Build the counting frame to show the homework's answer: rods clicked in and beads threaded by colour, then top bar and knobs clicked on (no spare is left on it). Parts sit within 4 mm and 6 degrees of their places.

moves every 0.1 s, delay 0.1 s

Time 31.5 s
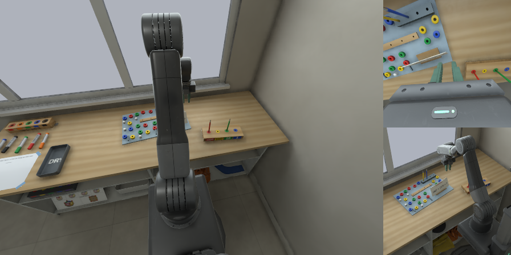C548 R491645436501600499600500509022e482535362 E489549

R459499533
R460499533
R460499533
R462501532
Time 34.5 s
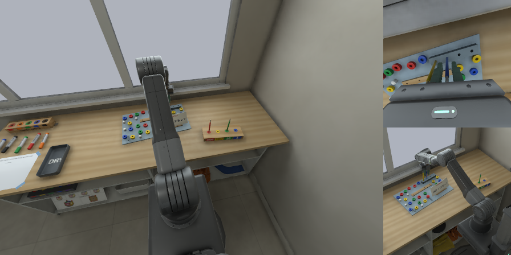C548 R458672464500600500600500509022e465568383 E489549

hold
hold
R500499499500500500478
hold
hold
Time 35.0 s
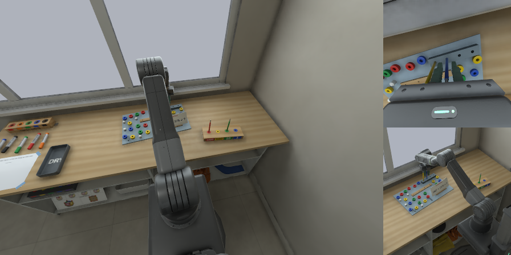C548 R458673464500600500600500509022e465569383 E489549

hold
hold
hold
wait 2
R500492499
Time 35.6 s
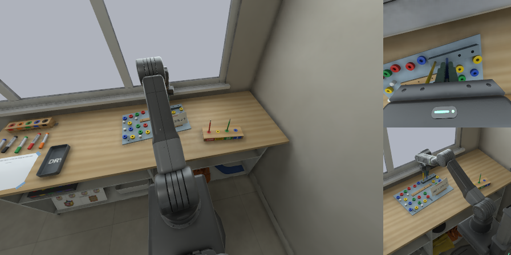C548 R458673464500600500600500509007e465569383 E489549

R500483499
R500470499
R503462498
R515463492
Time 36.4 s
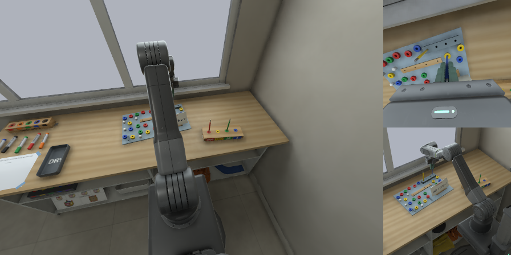C548 R474654456499600500600501509007e474550375 E489549

R546501476
R546501476
R546501477
R546501477
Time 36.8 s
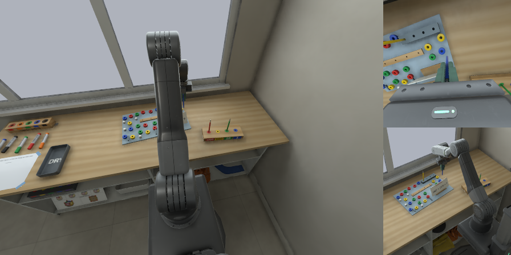C548 R495655446499600500600501509007e485543370 E489549

R546501476
R546501476
R546500477
R546501477
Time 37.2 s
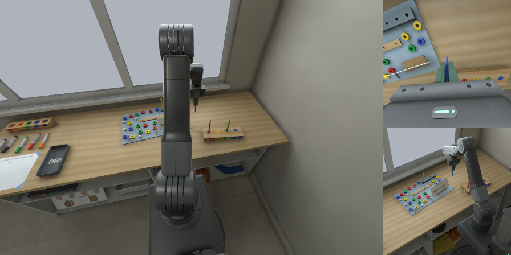C548 R515655436499600500600501509007e495538366 E489549

R546501477
R545501476
R545501476500500499500
R545501477
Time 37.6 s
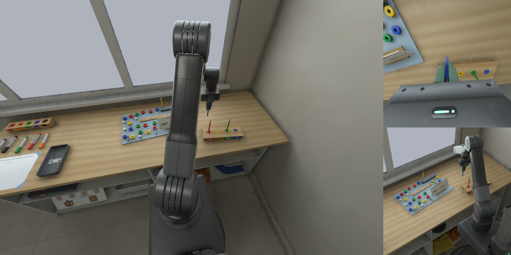C548 R536656426500600500600500509007e506536363 E489549

R545500477
R545501476
R546501476
R545501477
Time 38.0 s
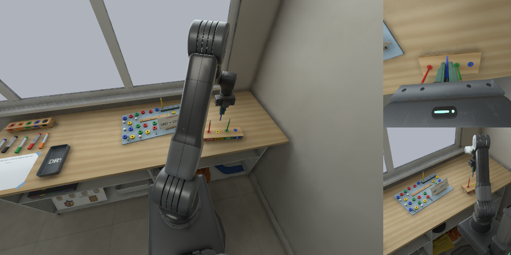C548 R556657415500600500600500509007e517536359 E489549

R544501477
R540505479500501499500
R534509482
R521514488
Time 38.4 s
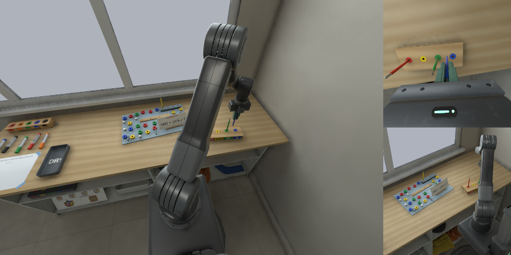C548 R574660407500600500600500508007e528538357 E489549

R509516494
R502511498
R500506499
hold
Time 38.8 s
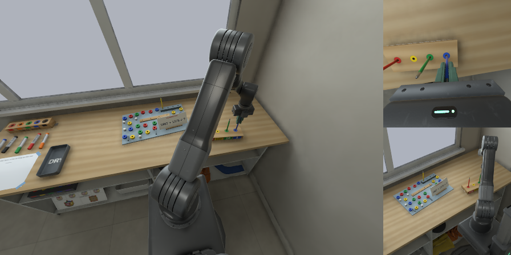C548 R576665405500600500600500508007e530541358 E489549

hold
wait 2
R499499499
R498499499
hold
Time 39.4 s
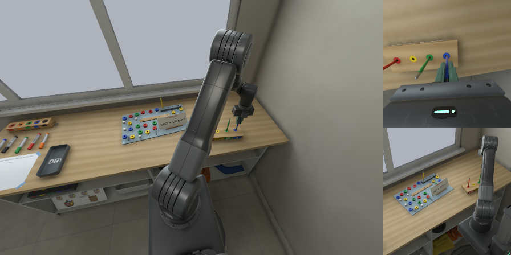C548 R576665405500600500600500508007e530541358 E489549

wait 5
R499500499
R499502499
R499504499
R499505499
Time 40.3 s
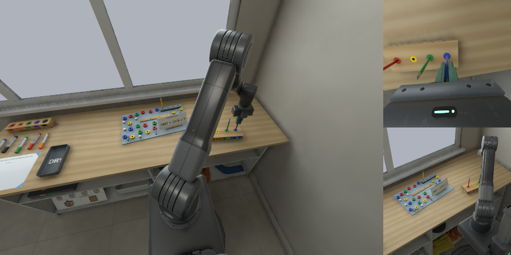C548 R576666405500600500600500508007e530541359 E489549

R499506499
R499508499
R499510499
R499510499
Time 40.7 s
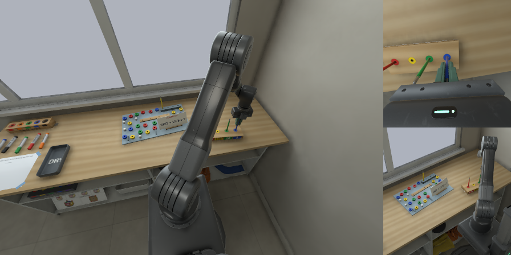C548 R576670405500600500600500508007e531544361 E489549

R500509499
R500509499
R499509499
R499511499
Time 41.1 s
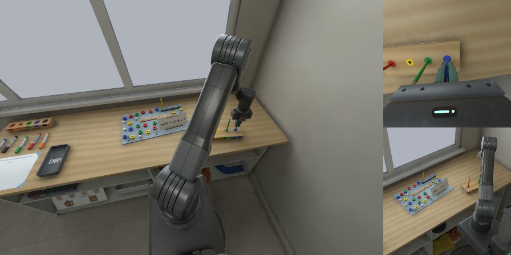C548 R576672406500600500600500508007e532545362 E489549

hold
hold
R499507499
R499504499
R499500499
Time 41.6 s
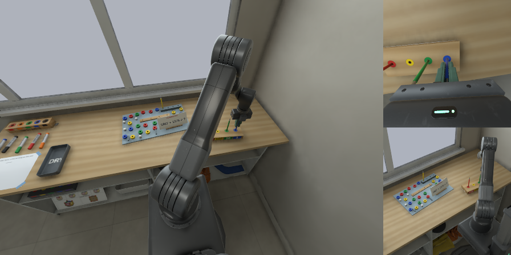C548 R576672406500600500600500508007e532545362 E489549

R499498499
R499497499
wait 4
R499497499500500500515
hold
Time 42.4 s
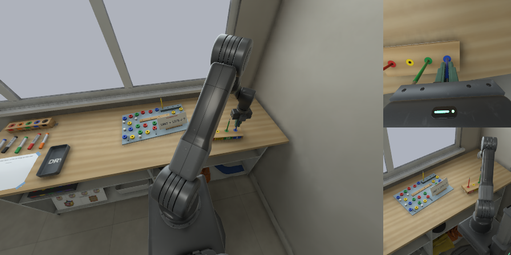C548 R576672405500600500600500508007e532544361 E489549

hold
hold
R500496499
R500489499
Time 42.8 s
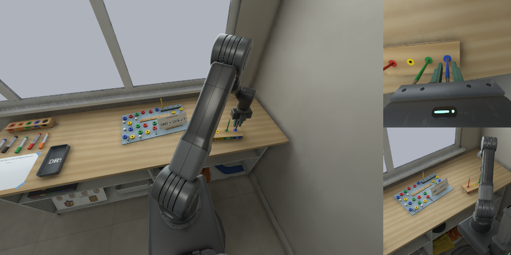C548 R576671405500600500600500508022e532544361 E489549

R499477499
R499464499
R497456500
R494452501
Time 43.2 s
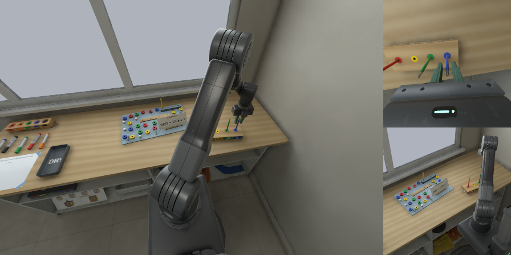C548 R576659406500600500600500508022e528536355 E489549

R482460506
R466477513
R455491519
R452496520
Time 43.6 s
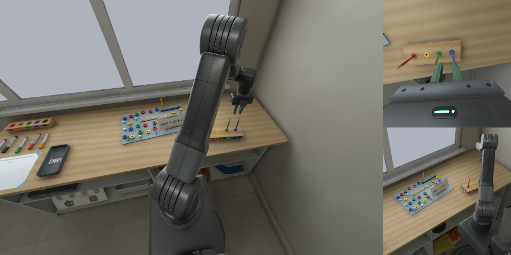C548 R565645410500600500600500508022e518530352 E489549

R452499519
R452499519
R452499520
R452499520
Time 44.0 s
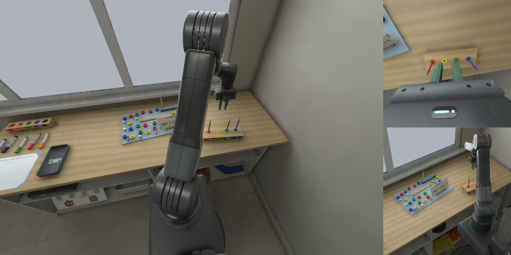C548 R544645419501600499600499508022e508530355 E489549

R452499519
R452499519
R452499519
R452499519
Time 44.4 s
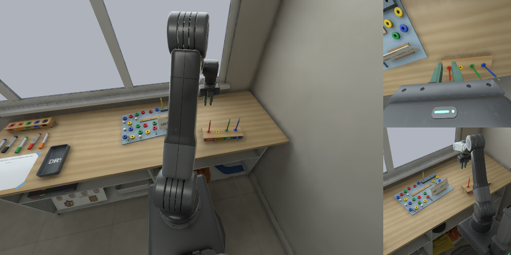C548 R523645429501600499600499508022e497531359 E489549

R452499519
R453499520
R453499520
R452499519
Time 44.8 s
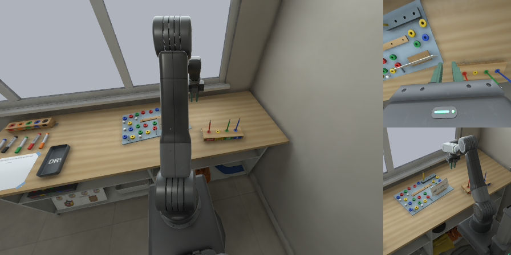C548 R502645438501600499600499508022e487535363 E489549

R452500519
R453499519
R453499519
R453499520501499501500
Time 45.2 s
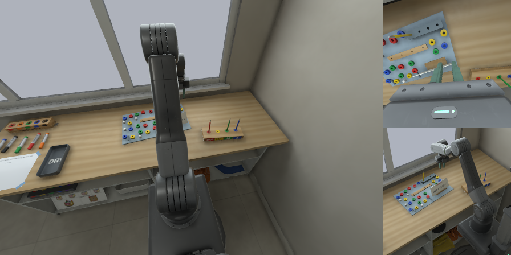C548 R481645447501600499600499508022e477541367 E489549

R453499520
R453499519
R455501518500500500500
R459504517
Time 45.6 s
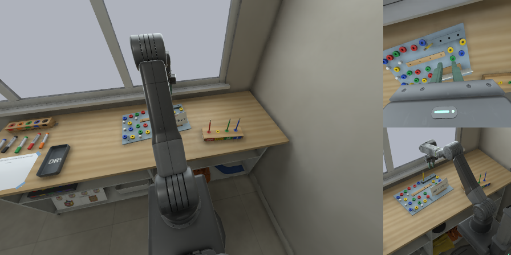C548 R460645456500600500600500509022e466550372 E489549

R468509513
R482514507
R494513503
R499508500
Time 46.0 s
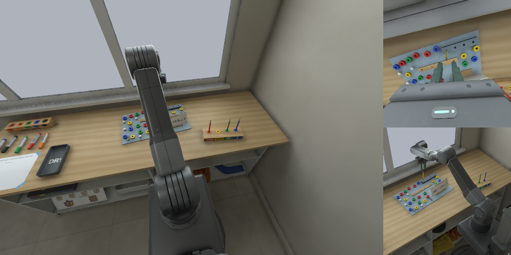C548 R449650461501600499600499509022e461557376 E489549

R500503499
hold
hold
hold
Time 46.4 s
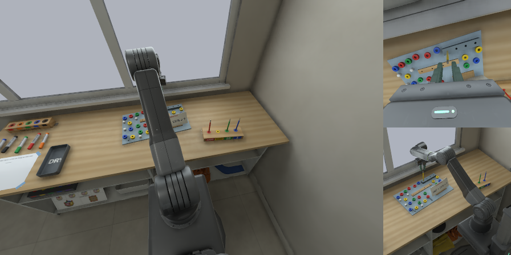C548 R448651461500600500600500509022e461558376 E489549

hold
R501499499
R502499499
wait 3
R501505499
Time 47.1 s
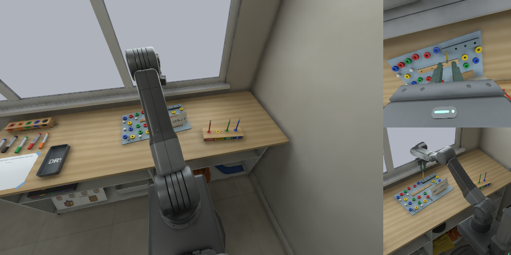C548 R449651461500600500600500509022e461558376 E489549

R501512499
R501522499
R500530499
R500532499
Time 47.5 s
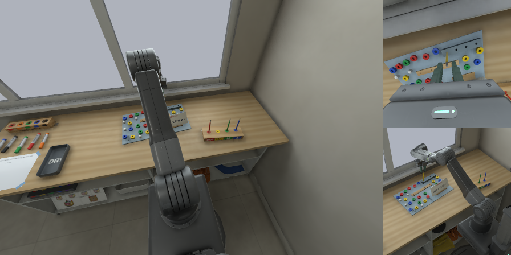C548 R449659461500600500600500509022e460562378 E489549

R500530499
R501522499
R501515499
R501508499
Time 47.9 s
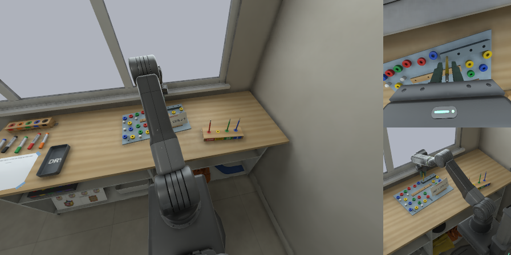C548 R449671461500600500600500509022e460567381 E489549

R500504499
hold
hold
R501499499500500500478
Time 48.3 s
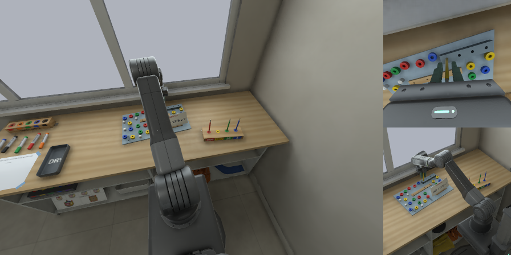C548 R449673461500600500600500509022e459568381 E489549

hold
hold
hold
hold
hold
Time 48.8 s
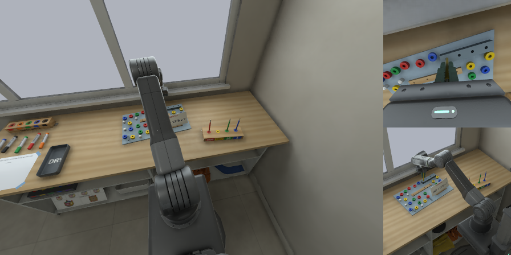C548 R449673461500600500600500509007e459568381 E489549

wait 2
R500492499
R500483499
R500469499
R502458499
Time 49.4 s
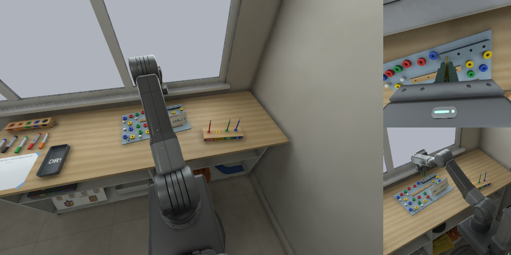C548 R449666461500600500600500509007e460564379 E489549

R508453495
R517454490
R529466482
R538480476
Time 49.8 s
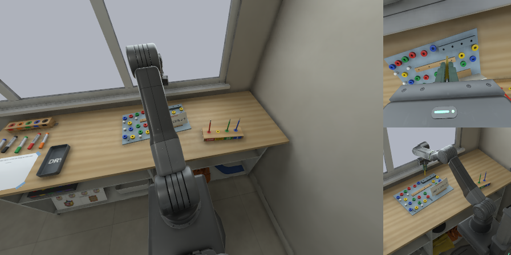C548 R456647457500600500600500509007e466550372 E489549

R544492474
R545498473
R546501472
R546501472
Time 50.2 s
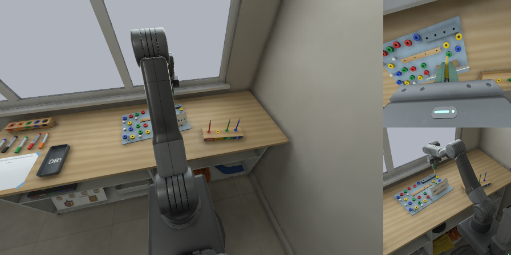C548 R476646445500600500600500509007e476539365 E489549

R545501473
R545501473
R545502473
R545502472
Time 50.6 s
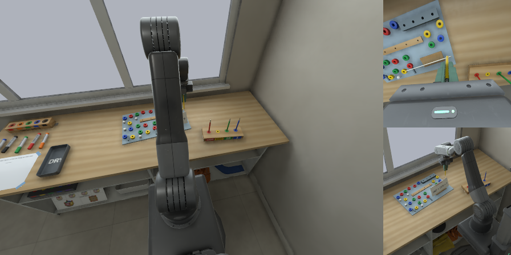C548 R496647433500600500600500509007e486532360 E489549

R545501472
R545501472
R545501473
R545501473
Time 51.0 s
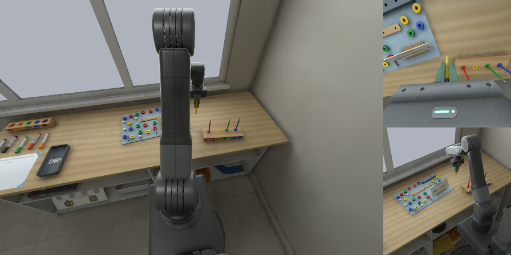C548 R516647421500600500600500509007e495528354 E489549

R545501472
R544502472
R544506473
R541512475
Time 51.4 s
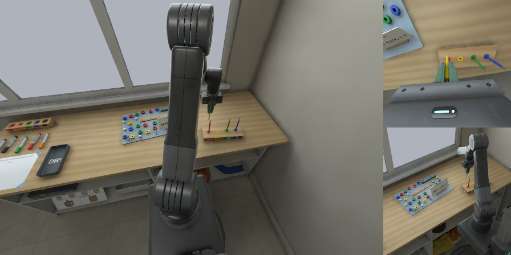C548 R536649409500600500600500509007e505526350 E489549

R532523480
R522531486
R512529492
R504522496
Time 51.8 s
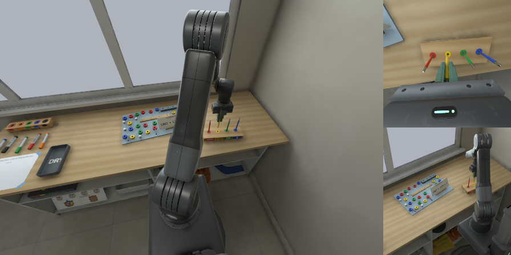C548 R546661403500600500600500509007e513531355 E489549

R500513498
R499505499
R499501499500501500500
hold
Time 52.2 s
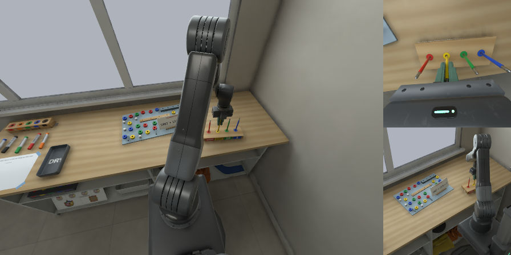C548 R547665403500600500600500508007e514533357 E489549

hold
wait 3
R498499498
hold
hold
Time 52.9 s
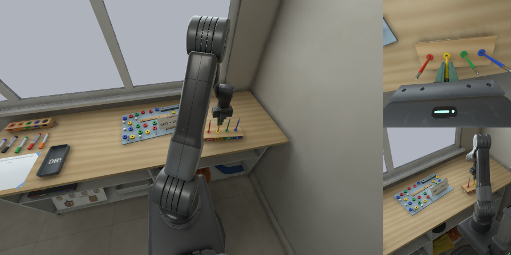C548 R546665403500600499600500508007e514533357 E489549

R499499499
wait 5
R499501499
R499502499
R499503499
R500504499
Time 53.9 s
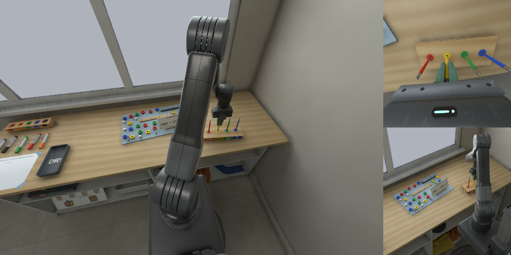C548 R546666403500600499600500508007e514534358 E489549

R500506499
R499508499
R499510499
R499511499
